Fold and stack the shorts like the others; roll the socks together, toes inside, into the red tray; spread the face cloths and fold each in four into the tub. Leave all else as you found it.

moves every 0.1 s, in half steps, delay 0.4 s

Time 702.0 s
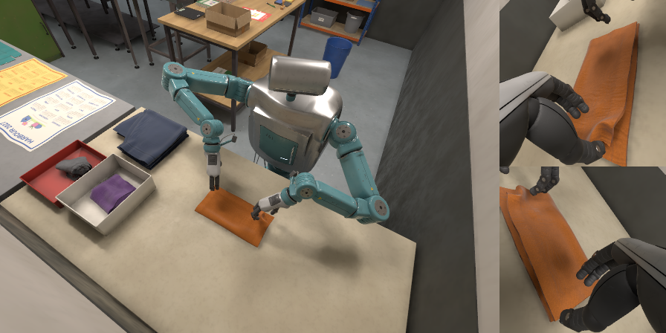C552 R479701390503600500499500400048t515515624i521578626m504578626e432635468 L529705356498600500597502522044t516481624i521423625m504421625e621681352

L500524500t500502500i500499500m500502500
L500526500
L500524500
L501520501e507502504
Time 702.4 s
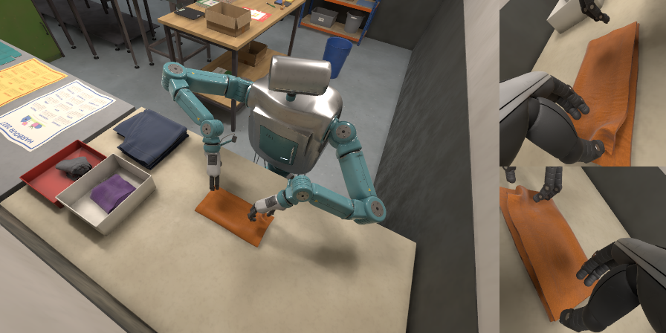C552 R479701390503600500499500400048t515515624i521578626m504578626e432635468 L526707355497600500598503520040t515479624i521426625m504422625e620683352

L500514500e504498501
L500508500
L500506500t500501500
hold
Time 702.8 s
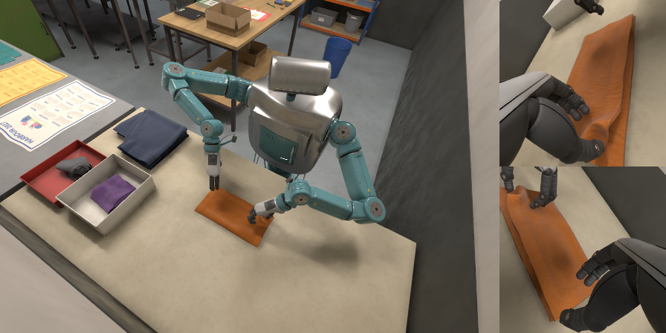C552 R479701390503600500499500400048t515515624i521578626m504578626e432635468 L526713355497600500598503520041t515481624i521425625m504424625e621685353

hold
L503504500t500505500i500497500m500497500
L504504501500500497500i500496500m500497501
L507504501t500509501i501493500m500494501
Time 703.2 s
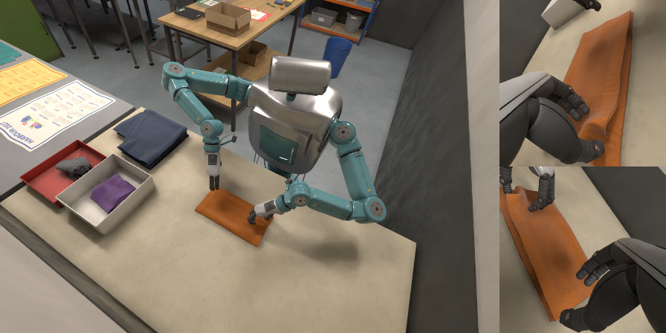C552 R479701390503600500499500400048t515515624i521578626m504578626e432635468 L526714355497600500598503520041t515481624i521425625m504424625e622685353

L507504501t500507501m500496501
L507504501t500510500i501492500m500492500
L506502502t500506500i500494500m500495500
L506502502t500509500i500491500m500491500
L504502501t500505500
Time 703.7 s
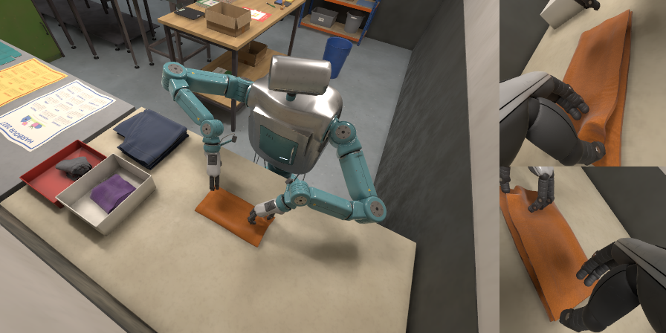C552 R479701390503600500499500400048t515515624i521578626m504578626e432635468 L527714355498600499598503520048t515485624i521422625m504422625e622685353

L504502501501500499500t500502500i500492500m500492500
L504502501t500501500i500493500m500492500
L504502501t500500499
L504502501t500501500
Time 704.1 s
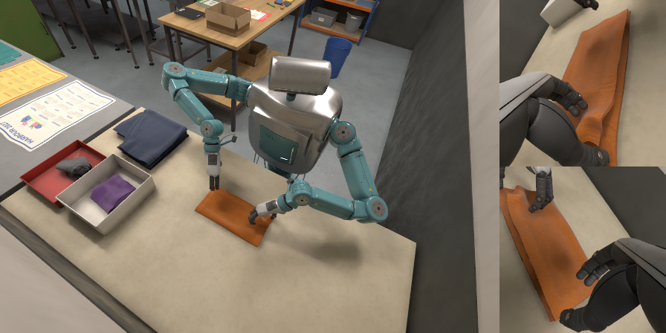C552 R479701390503600500499500400048t515515624i521578626m504578626e432635468 L528715356498600499598503520066t515495625i521413625m504414625e624684354

L503502500t500495500i500503500m500502500
Lt501486500i499511500m500507500
Lt501478499i499517501m500510500
Lt500504500i500501500m500503500
